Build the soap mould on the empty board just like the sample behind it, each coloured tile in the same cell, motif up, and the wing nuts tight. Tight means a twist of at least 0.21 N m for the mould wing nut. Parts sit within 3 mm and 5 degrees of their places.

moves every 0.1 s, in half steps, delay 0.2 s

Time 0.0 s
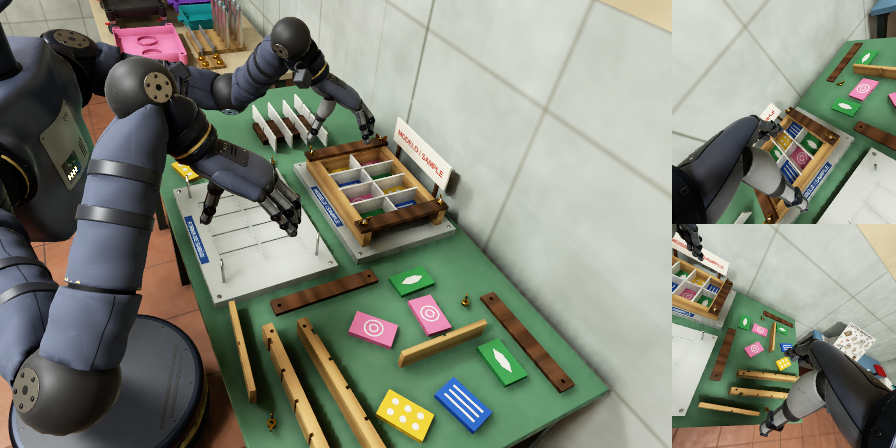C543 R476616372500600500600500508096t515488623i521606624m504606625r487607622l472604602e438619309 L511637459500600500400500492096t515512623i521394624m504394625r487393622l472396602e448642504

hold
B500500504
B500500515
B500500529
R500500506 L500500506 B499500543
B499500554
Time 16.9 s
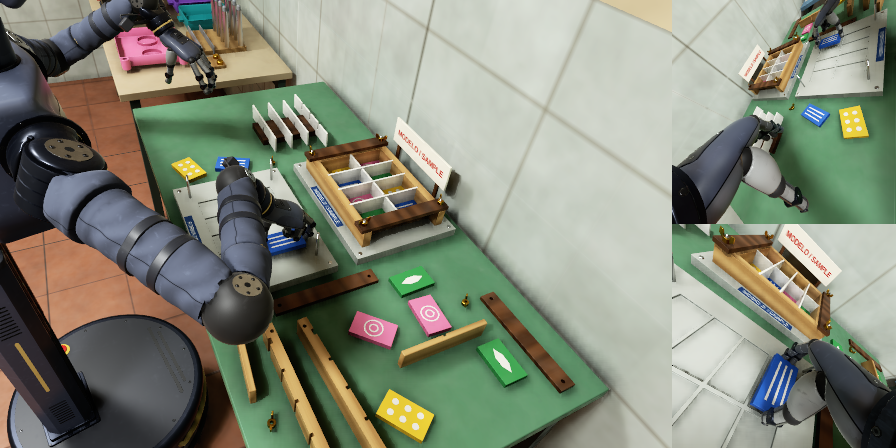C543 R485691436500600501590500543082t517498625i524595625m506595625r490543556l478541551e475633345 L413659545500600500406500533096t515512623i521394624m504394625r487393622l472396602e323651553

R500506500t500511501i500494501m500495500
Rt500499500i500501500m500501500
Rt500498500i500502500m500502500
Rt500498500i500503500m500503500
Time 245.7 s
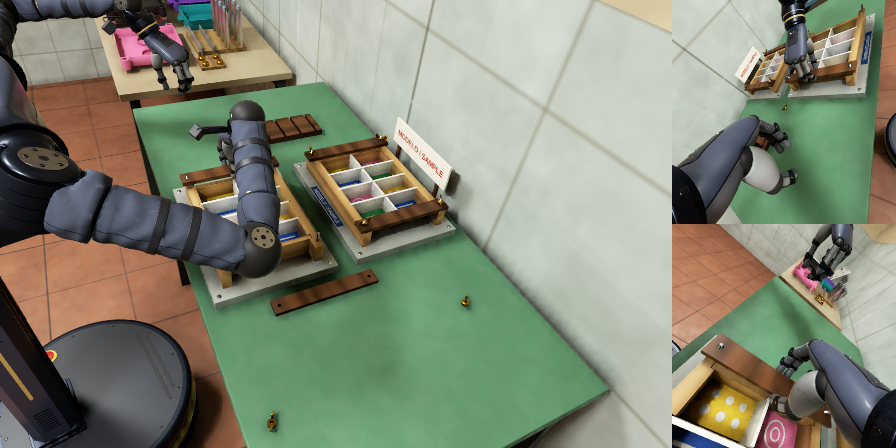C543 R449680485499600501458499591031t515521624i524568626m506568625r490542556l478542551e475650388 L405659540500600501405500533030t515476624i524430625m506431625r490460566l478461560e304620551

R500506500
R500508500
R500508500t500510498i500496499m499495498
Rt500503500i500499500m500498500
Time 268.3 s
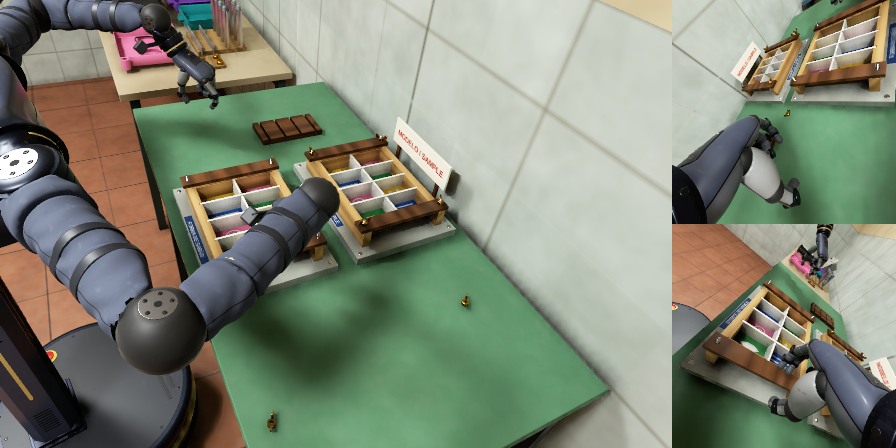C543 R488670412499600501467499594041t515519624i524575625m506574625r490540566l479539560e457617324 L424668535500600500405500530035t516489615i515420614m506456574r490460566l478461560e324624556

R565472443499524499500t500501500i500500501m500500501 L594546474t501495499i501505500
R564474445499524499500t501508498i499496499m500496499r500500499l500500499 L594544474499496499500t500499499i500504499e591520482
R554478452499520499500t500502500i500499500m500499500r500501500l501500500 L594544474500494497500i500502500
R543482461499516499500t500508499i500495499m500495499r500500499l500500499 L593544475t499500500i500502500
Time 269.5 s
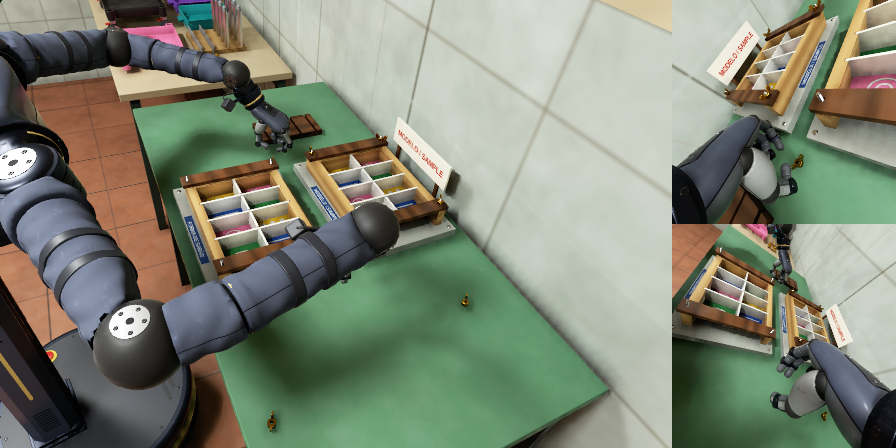C543 R514659389500600500499500600030t515524624i524569625m506569625r490540566l478539560e453617321 L472691521500600500403500523011t517473606i518436607m506457573r490460565l479461559e372637544

Li500499500
hold
hold
L497510500500494497500
L497522500500490497500
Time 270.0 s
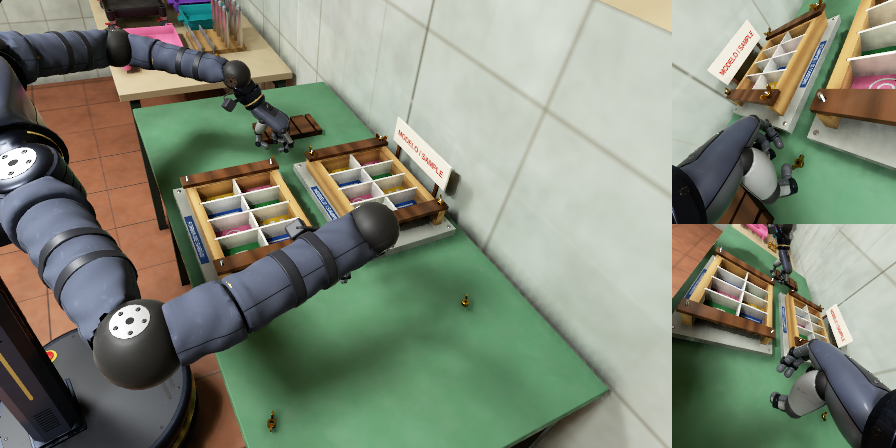C543 R514659389500600500499500600030t515524625i524569625m506569625r490540566l478539560e453617321 L472691521499600500403499523014t517473607i517433608m506457574r490460566l478461559e372636544

L496538502500490500500
L497548500500490500500e501514496
L497542500
L500526500
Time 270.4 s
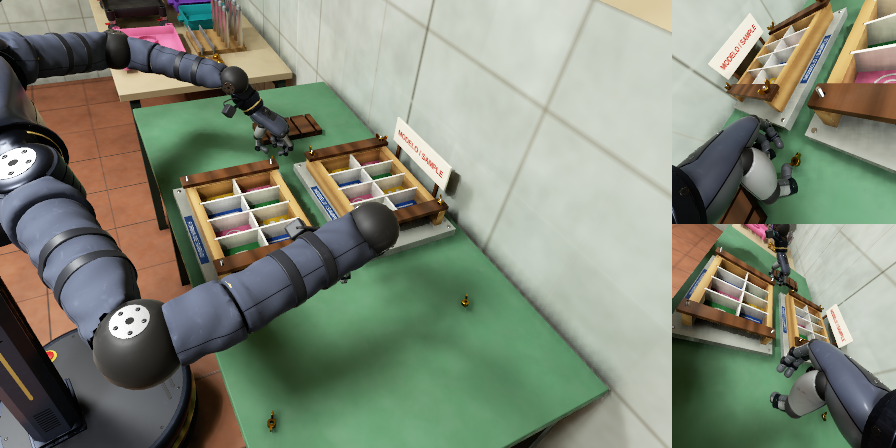C543 R514659389500600500499500600030t515524625i524569625m506569625r490540566l478539560e453617321 L472696521500600500401500517014t517473607i517433608m506457574r490460566l478461559e371639544

L500516500
L500510500
L500506500
hold
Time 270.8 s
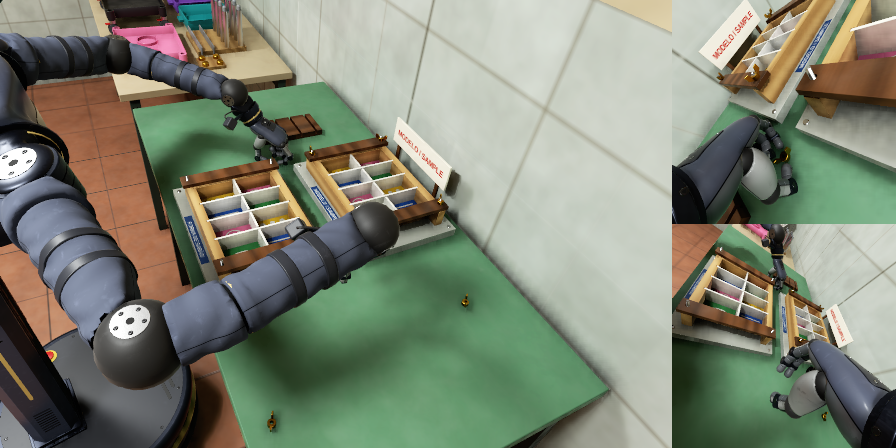C543 R514659389500600500499500600030t515524625i524569625m506569625r490540566l478539560e453617321 L471703521501600500401501515014t517473607i517433608m506457574r490460566l478461559e371641543

Lt500496500i500504500
Lt500495500
Li500505500
Li500504500
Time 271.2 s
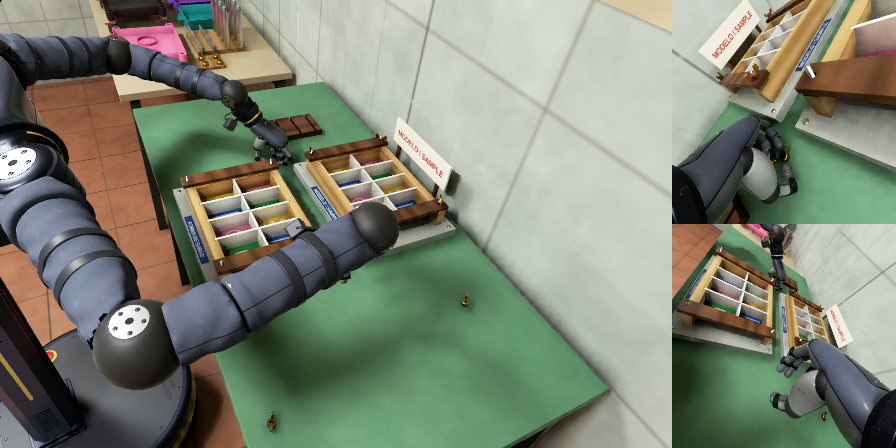C543 R514659389500600500499500600030t515524625i524569625m506569625r490540566l478539560e453617321 L472703521501600500401501515011t517472606i518435607m506457574r490460566l478461559e371641543

Lt500498500i500504500
Lt500498500i500504500
Lt500497500i500504500
Lt501499500i500500501
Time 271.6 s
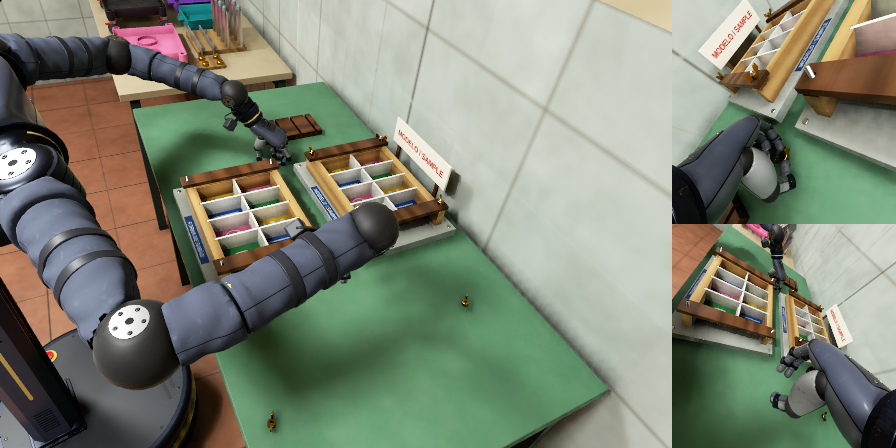C543 R514659389500600500499500600030t515524625i524569625m506569625r490540566l478539560e453617321 L471703521501600500401501515005t517468606i518439607m506457574r490460566l478461559e371641543

Lt501499499i500501499
Lt501497498i501503498m500500497r500500497l501500497
hold
Lt500497499i501504499m500500497r500500497
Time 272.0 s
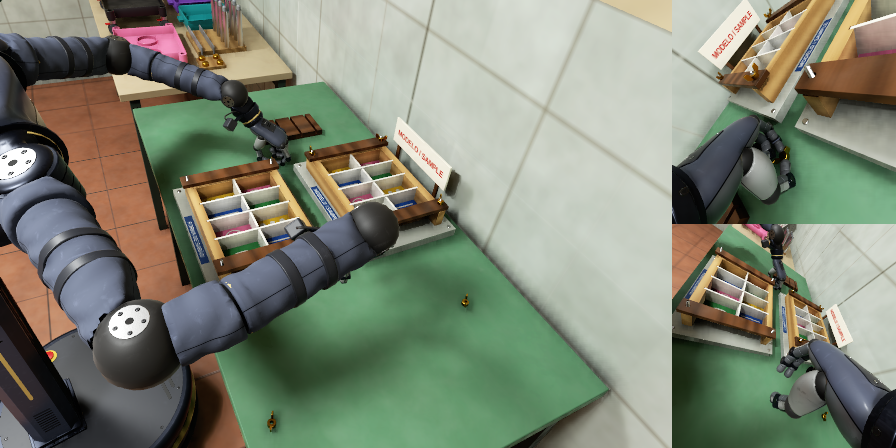C543 R514659389500600500499500600030t515524625i524569625m506569625r490540566l478539560e453617321 L472703521501600500401501515003t518467606i518441607m506457574r490460566l478461559e371641543

Lt500497499m500500497r500500497l501500498
Lm500500497l501500498
Li500505499m500500497r500500497l500500498
L499500499m500500497r500500497l500500498
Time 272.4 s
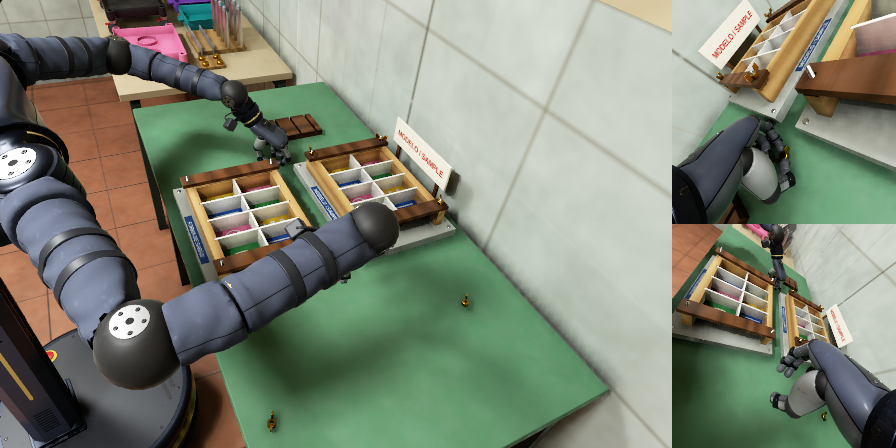C543 R514659389500600500499500600030t515524625i524569625m506569625r490540566l478539560e453617321 L472703521501600500401501515002t518466606i519441607m506456569r490460562l479461556e371641543

L497494500
L500486500m500500497r500499498l500499498
L500472497
L500458492500502500500
